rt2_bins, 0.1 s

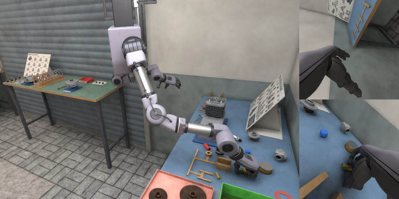R 496 -598 -2, 5 0 -100, 98 -20 5, 15, tips 16 25 108, 23 67 109, 5 43 74, -11 40 66, -27 37 59. L 344 281 110, 24 63 -74, -96 26 -8, 96, tips 15 12 123, 26 -105 124, 5 -106 125, -16 -106 122, -40 -102 103. Base. Camera 20 -1217 707, 8 91 -42, 99 -11 -6

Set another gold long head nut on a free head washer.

0 128 128 128 128 128 128 230 128 130 127 128 125 128 128 128 128 128 128 128 128 128 128 128 128 128 128 128 128 0 128 128 128 128 128 128 128 128 128 128 128 128 128 128 128 128 128 128
